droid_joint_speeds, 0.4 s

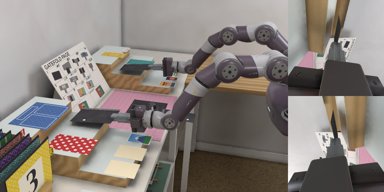R joints 15 50 38 56 -20 -50 102, 739 -307 125, 99 0 -10, -10 0 -99, 0. L joints 14 56 24 66 -20 -53 101, 742 302 124, 99 -2 -10, 10 0 100, 0. Torso joints 703. Base. Camera 379 1340 713, 21 -89 -41, -97 -24 2

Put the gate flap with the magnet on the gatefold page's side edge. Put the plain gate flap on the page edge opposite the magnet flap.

[-0.38, -0.69, 0.39, 0.71, 0.33, -0.12, -0.26, 1.00, -0.41, -0.65, 0.35, 0.74, 0.39, -0.15, -0.28, 1.00, 0.000, 0.000, 0.000, 0.000]
